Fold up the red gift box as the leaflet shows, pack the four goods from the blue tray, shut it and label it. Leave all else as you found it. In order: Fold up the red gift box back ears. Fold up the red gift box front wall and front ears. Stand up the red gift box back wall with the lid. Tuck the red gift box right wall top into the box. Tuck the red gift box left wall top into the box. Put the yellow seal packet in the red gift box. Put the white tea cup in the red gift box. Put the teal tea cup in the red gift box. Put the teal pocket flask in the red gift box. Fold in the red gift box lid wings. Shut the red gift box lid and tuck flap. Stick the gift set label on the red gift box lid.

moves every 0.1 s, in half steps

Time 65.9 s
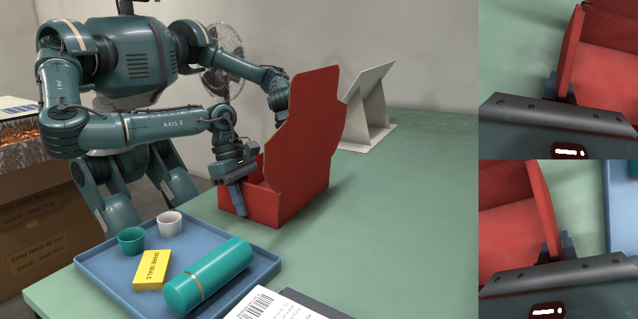C521 R501599421524594475441494420020e419543404 L541600470526594479438500422009e529546557

R494502487
R494512487
R495522489497502499500
R496530491
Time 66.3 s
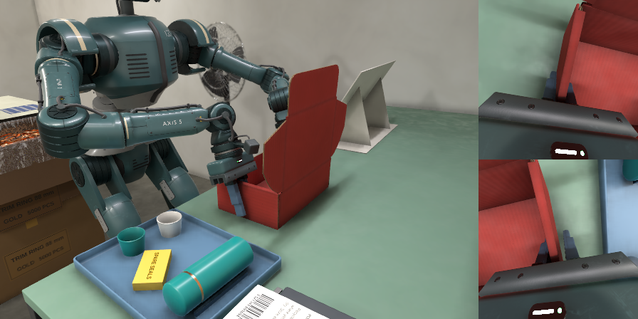C521 R501599421525593473442493419021e419543404 L541600470526594479438500422009e529546556

R496536491
R496542491
R496546491
R496546491
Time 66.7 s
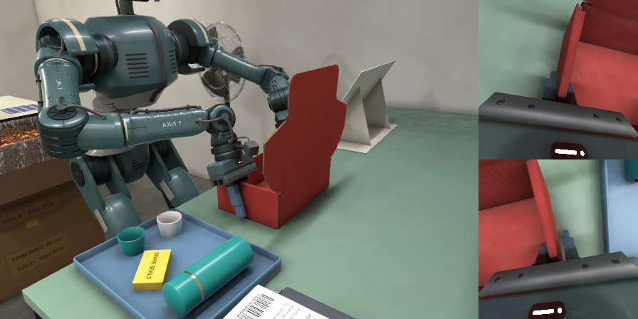C521 R501600421525593474441493419020e419544404 L541600470526594479438500422009e529546556

hold
hold
hold
hold
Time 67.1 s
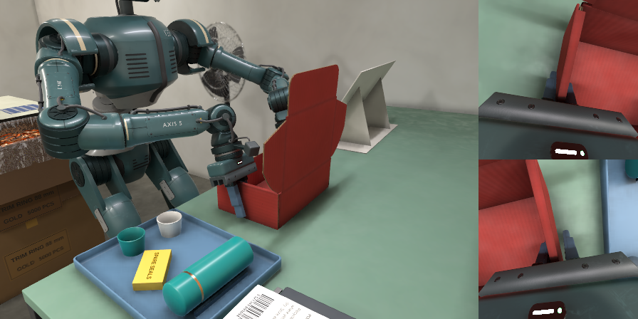C521 R501600421524594474442493419020e419544404 L541600470526594479438500422009e529546556

R499528494497502499500
R503510497498502496500
R505490502503500492500
R507474506508500488500
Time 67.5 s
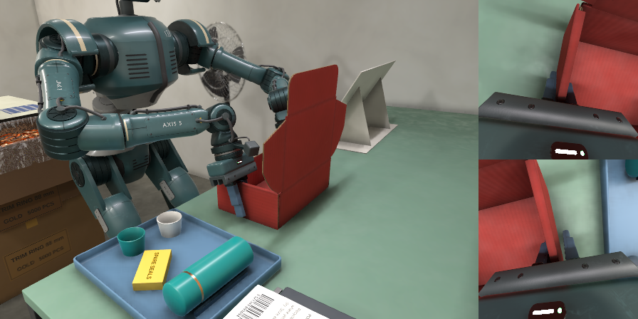C521 R501599421525594476441495419020e418544404 L541600470526594479438500422009e529546557

R505474507
R503488503502500495500
hold
hold
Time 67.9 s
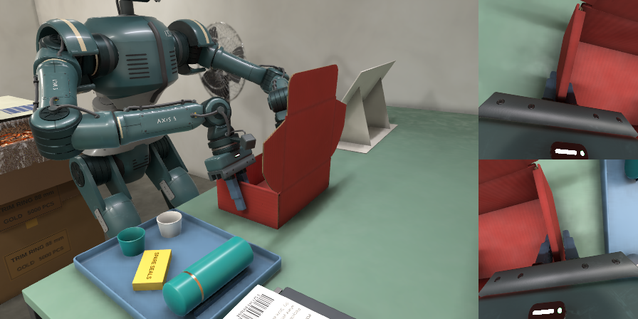C521 R501595422529593479441500419020e416543403 L541600470526594479438500422009e529546557

R497468503500500500506 L509520505498500496517
R492434508e501468488 L509514505
R491416508e503460486 L505480507
R488424503501498502540e501464488 L499442507
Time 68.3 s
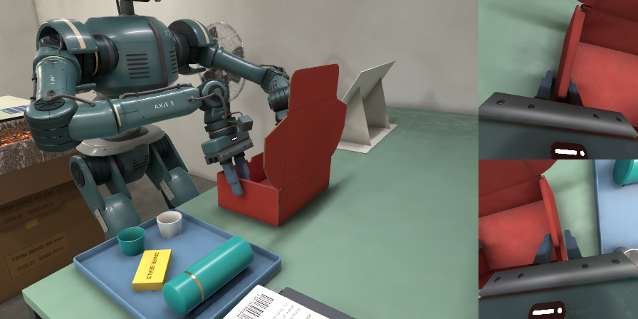C521 R500586423530593479441500419026e416538401 L541600470527594480438501421023e529545557

R476442480502488505540e479468483 L493406505497502497500
R461464451502478510540 L493402510
R451488428504472514540 L505420526
R450498419506470513540 L522440549
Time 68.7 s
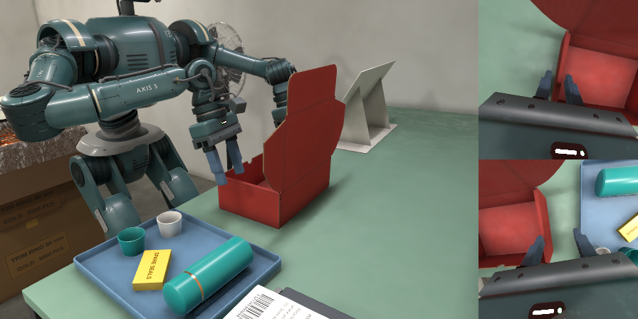C521 R493576415526595484452498412062e409533397 L541580473528593478438501422026e532538560

R445502419505472511540 L535468570
R443504420503472512539 L544490581
R441506419503470512500 L550502585
R440508422503470512500 L548500579
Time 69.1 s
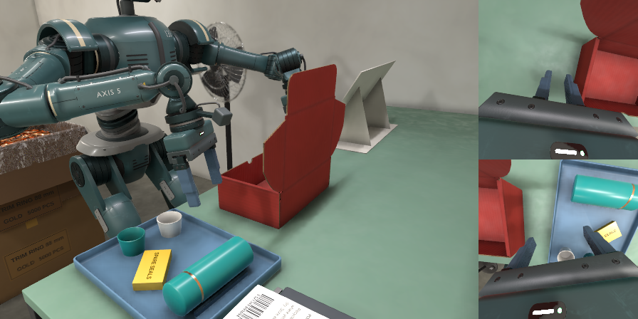C521 R481576398520598492471498404098e396530394 L550576489528593478438500422026e532535576

R434508424503472512500 L530500553
R433508427503472512500e457484497
R432512425503470512500e460484498
R436518428503472512500e470490500 Le502494499
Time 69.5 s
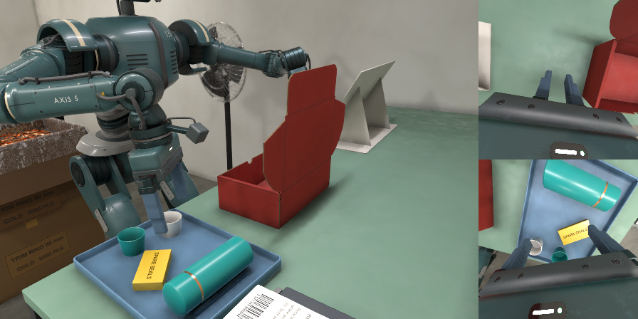C521 R467578382512599498492499400110e386527394 L553576496528594478438500422026e530534582

R450540445502478510500
R469560463501486506500
R486550482
hold
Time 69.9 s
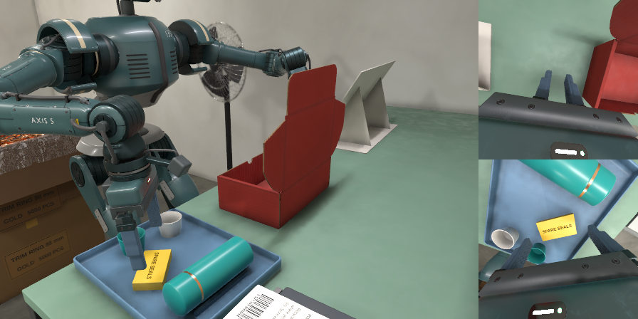C521 R460588373507600501503500400110e383529394 L553576496528594478438501422026e531533582

hold
L500502500
hold
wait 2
R500498500 L498500501
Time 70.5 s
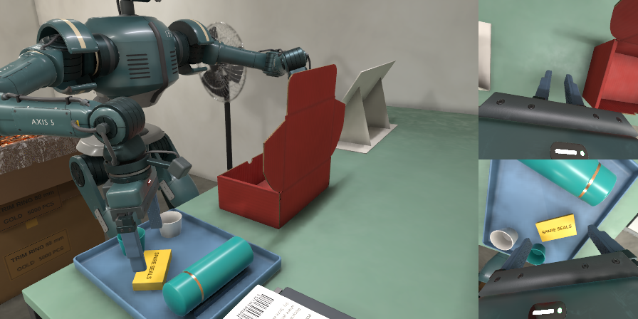C521 R460588373507600500503500400110e383529394 L553576496528594478438501422026e531533582

hold
hold
hold
R501530502500496500500
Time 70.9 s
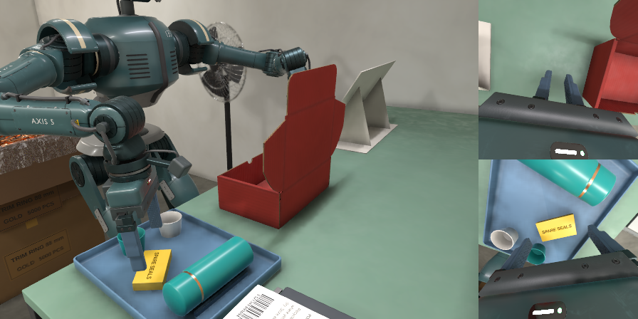C521 R460587373507600500503500400110e383529394 L553576496528594478438501422026e531533583

R502558505500494500500
R502568505
R503556503500498500500
R503534501
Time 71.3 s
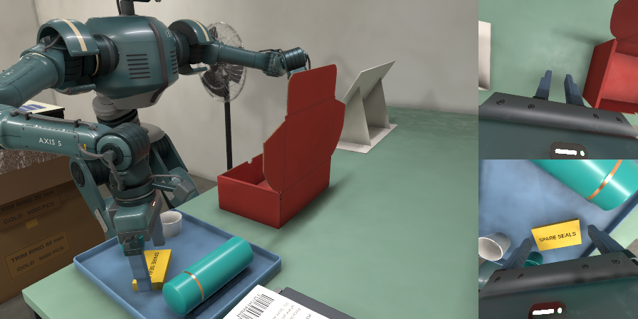C521 R460599374507600501506500400110e384533395 L553576496528594478438501422026e531533583

hold
hold
R500500500500500500497
R500500500500500500496
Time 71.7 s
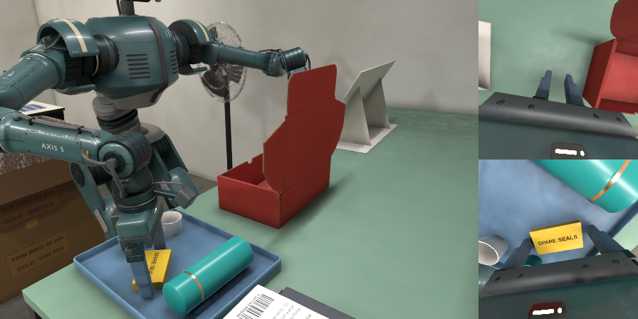C521 R460601374507600500506500400107e385534395 L553576496528594478438501422026e531533583

R500500500500500500497
hold
R500500500500500500497
hold
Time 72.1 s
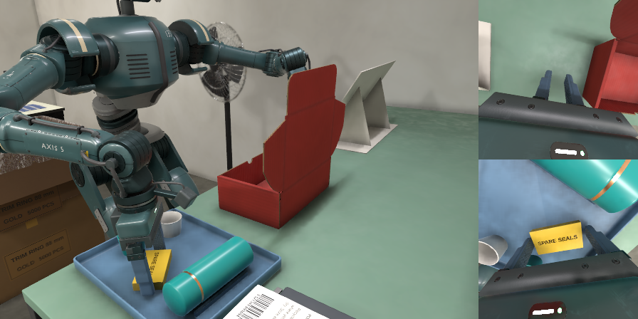C521 R460601374507600500506500400101e385534395 L553576496528594478438501422026e531533583

R500500500500500500497
hold
R500500500500500500497
hold
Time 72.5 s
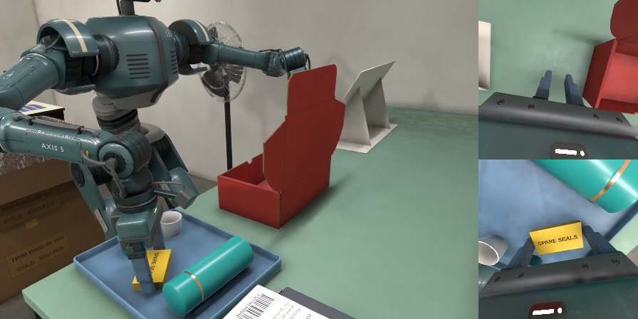C521 R460601374507600500506500400095e385534395 L553576496528594478438501422026e531533583

R500500500500500500497
hold
R500500500500500500497
hold
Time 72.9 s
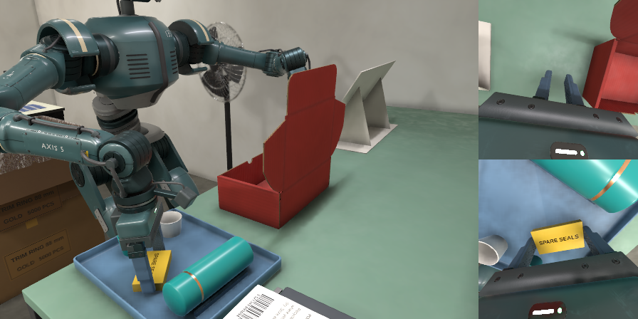C521 R460601374507600500506500400090e385534395 L553576496528594478438501422026e531533583

R500500500500500500497
hold
R500492500
R502454504
R508412509500502500500
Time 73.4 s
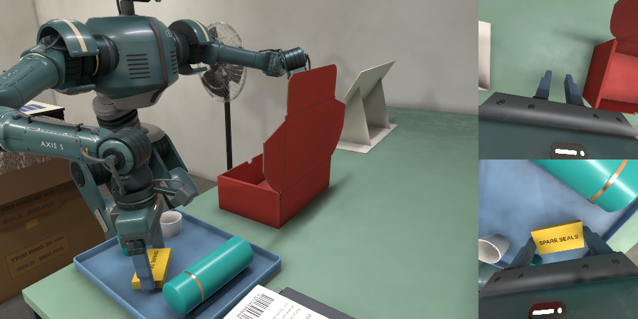C521 R461597375507600501506500400088e384533395 L553576496528594478438501422026e531533583

R529406531500508500500e516470493
R548426555501516502500e539478494
R565446574501522502500
R570458581500524500500
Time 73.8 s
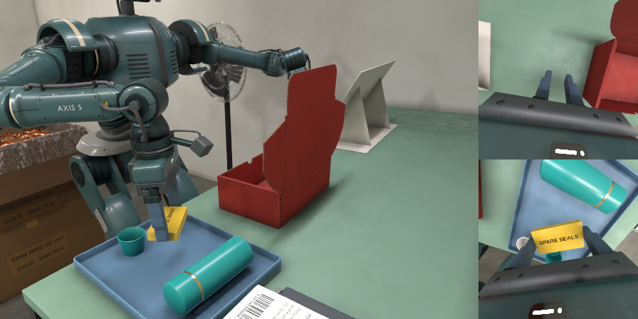C521 R468582382507600500498500400088e391528394 L553576496528594478438501422026e531533583

R573470586500524500500
R571476587501526502500
R569484592503526501500
R566492596502524499500e575502517
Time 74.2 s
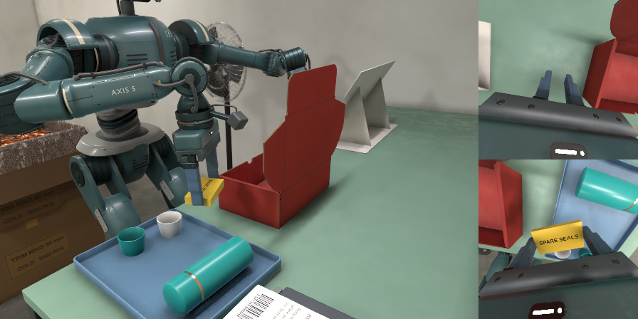C521 R484575403506600499478500403088e406529396 L553576496528594478438501422026e531533583

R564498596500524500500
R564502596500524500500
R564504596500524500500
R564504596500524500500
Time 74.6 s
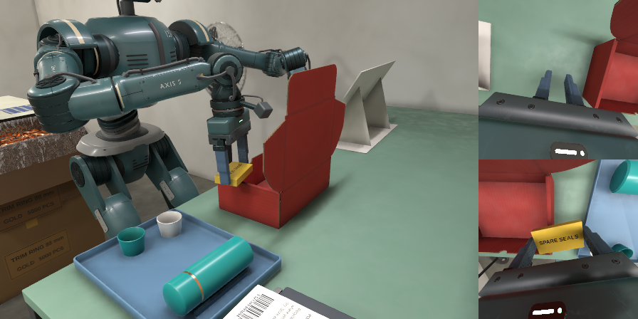C521 R496575421506600497463500407088e423531402 L553576496528594478438501422026e531533583

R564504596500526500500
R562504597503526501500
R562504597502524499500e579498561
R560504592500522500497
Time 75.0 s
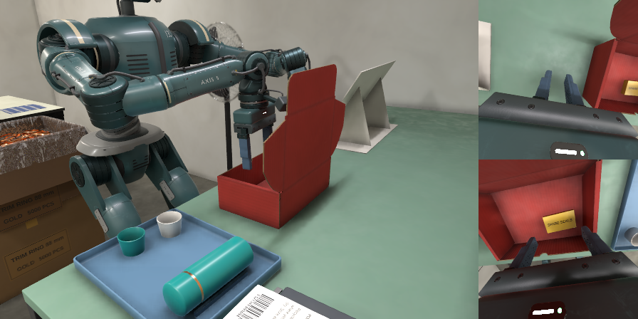C521 R511576443506600497445500416087e440532413 L553576496528594478438501422026e531533583

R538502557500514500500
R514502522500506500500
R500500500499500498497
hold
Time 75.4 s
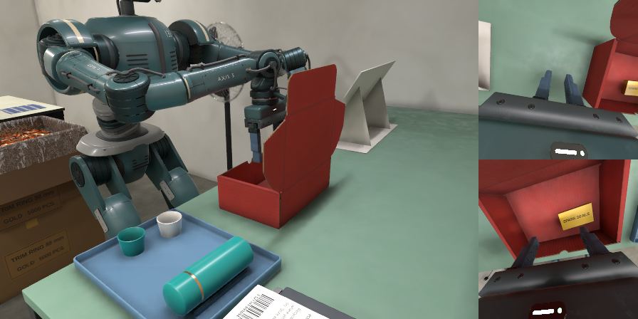C521 R516577451506600496440500420081e446531419 L553576496528594478438501422026e531533583

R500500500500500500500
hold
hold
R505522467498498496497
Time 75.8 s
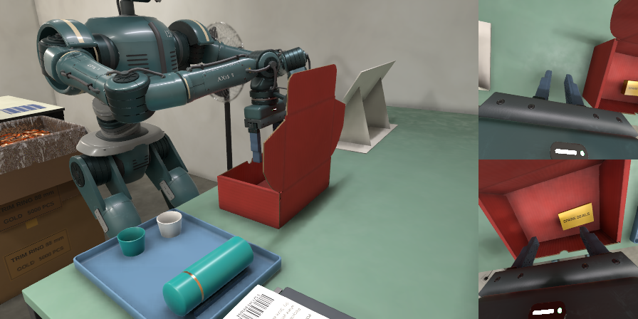C521 R516577451506600495440500420081e446531419 L553576496528594478438501422026e531533583

R510544432495498493496
R511560415495498493497
R511562425497498493500
R510576448498498495497
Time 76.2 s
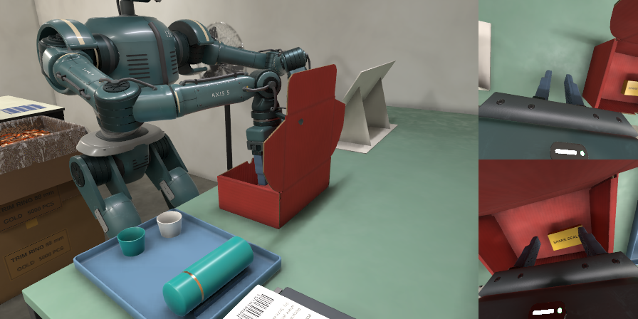C521 R518587436510599493441500419075e441535416 L553576496528594478438501422026e531533583

R505584472
R499566494497500499497
R493536503
R487514510499500498497
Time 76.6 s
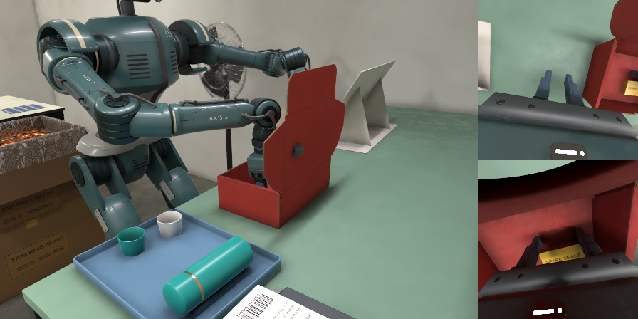C521 R518600433511599492442500419069e439541417 L553576496528594478438501422026e531533583

R481504512e489500490
R482500514500500500497
R485492511
R495462502501500502497
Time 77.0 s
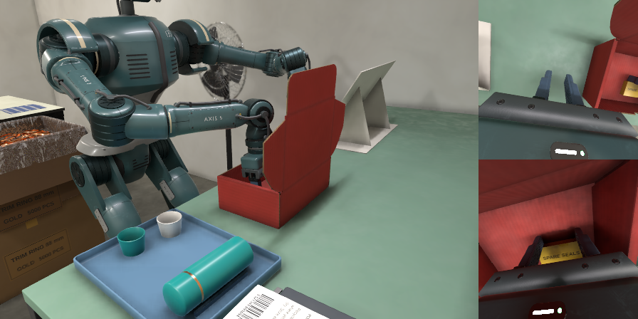C521 R514601436512599492442500419063e437542415 L553576496528594478438501422026e531533583

R505430496
R507442497500500500497
R503478501
hold
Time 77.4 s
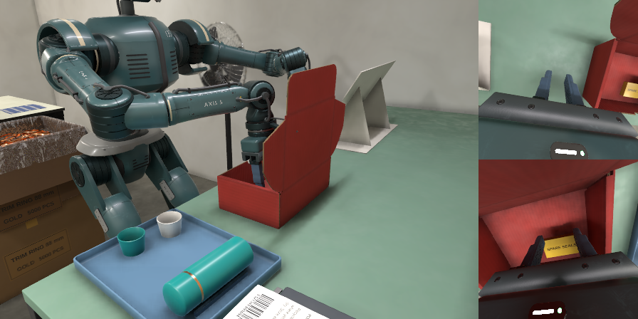C521 R515591435511599492442500419057e438537414 L553576496528594478438501422026e531533583

hold
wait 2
R497470503500484500500
R492442506500470500500
R486430502500462500500
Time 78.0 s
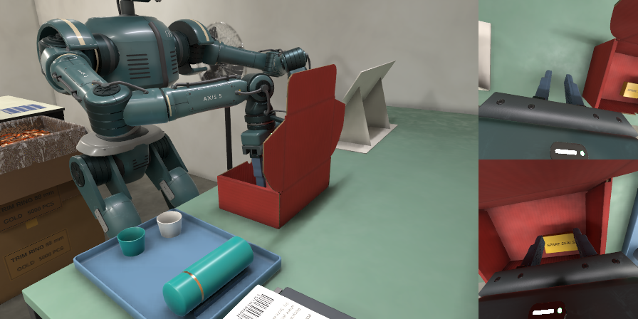C521 R515585436512599493451500413057e438535412 L553576496528594478438501422026e531533583

R482442495501462502513
R473460479501462502500e475474474
R464480463500462500500e459482466
R458492449498462501500
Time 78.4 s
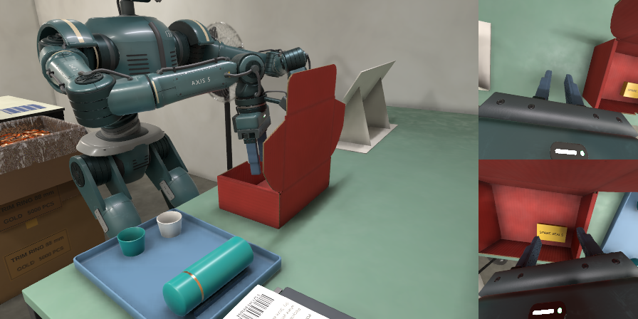C521 R509576432513599496476499403070e432530407 L553576496528594478438501422026e531533583

R455498443499462503500
R454500444501462502500
R454502444500462500500
R453500442500462500500
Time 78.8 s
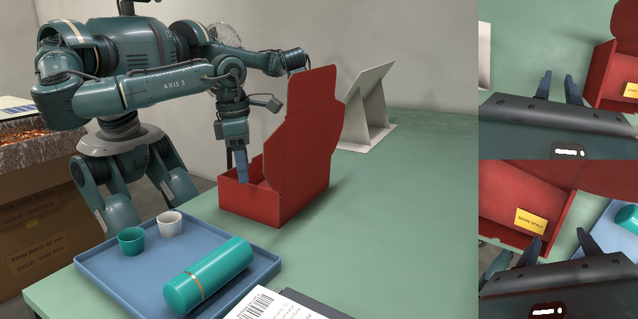C521 R500576420512599500504499400070e420529400 L553576496528594478438501422026e531533583

R455500443498464501500
R454500444499464503500
R454500444499462503500
R453500447500462500500e450488485
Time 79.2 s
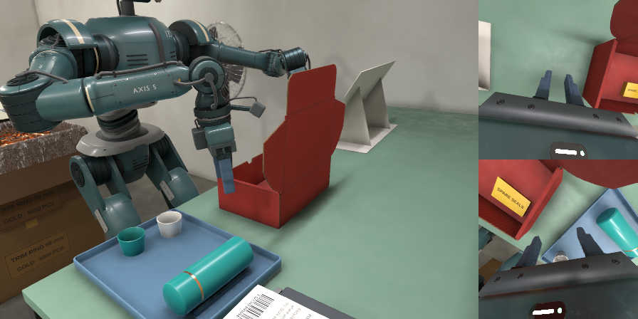C521 R490576408510599502530499405070e410529396 L553576496528594478438501422026e531533583

R451500452500462500500
R445498465498462501500
R443498479499462503500
R439498494499462503500
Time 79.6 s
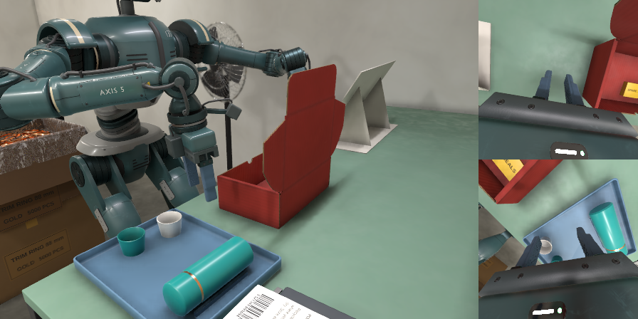C521 R480576401509599504552499414070e399527394 L553576496528594478438501422026e531533583

R435498507501462502500
R433498516500462500500
R434502520498464501500
R450528520499472503500
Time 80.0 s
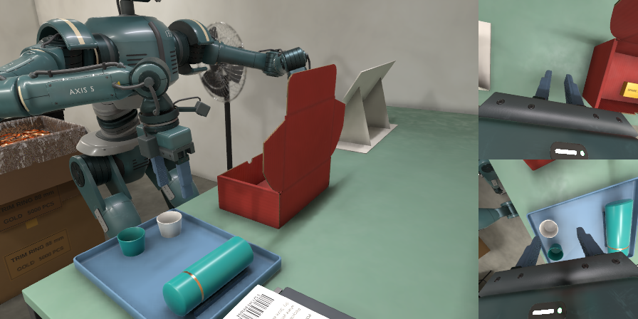C521 R465575403507600506575499434070e386526393 L553576496528594478438501422026e531533583

R466552517501482502500
R484544509501490502500
R495516502
R501502502500500500500
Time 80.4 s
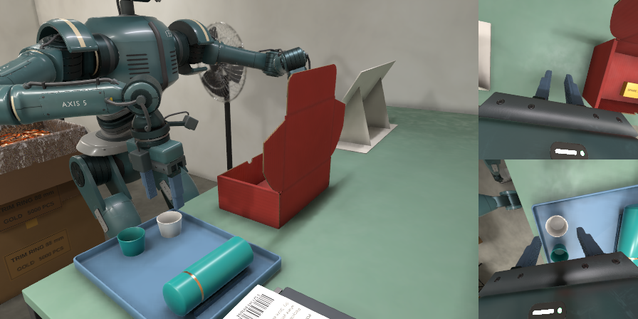C521 R461583405505600507581500441070e383528394 L553576496528594478438501422026e531533583

hold
R500500500
hold
hold
R502528504500502500500
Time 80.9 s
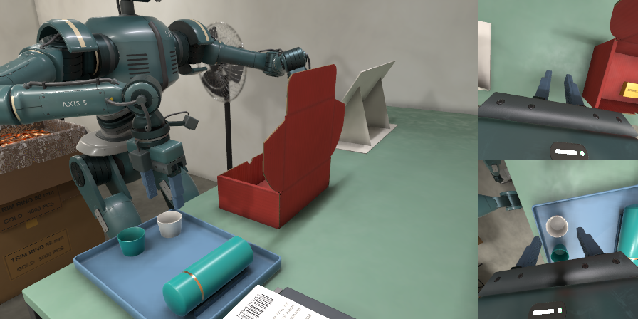C521 R461583405505600507581500441070e383528394 L553576496528594478438501422026e531533583

R504556509
R504566509500502500500
R504556505e505514502
R501534502
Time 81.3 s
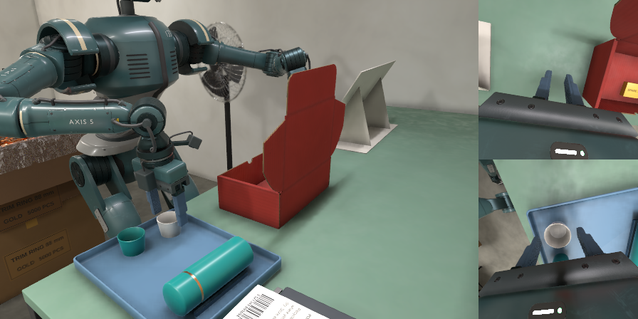C521 R461593407505600507580500440070e384532395 L553576496528594478438501422026e531533583

hold
hold
R500498500500500500478
hold
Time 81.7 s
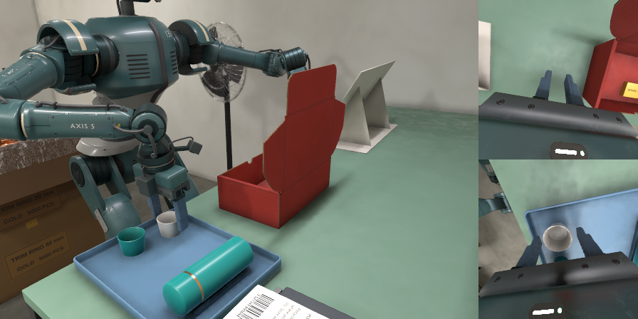C521 R461596407505600507580500440069e384532395 L553576496528594478438501422026e531533583

hold
hold
R500492500500500500495
R502456499
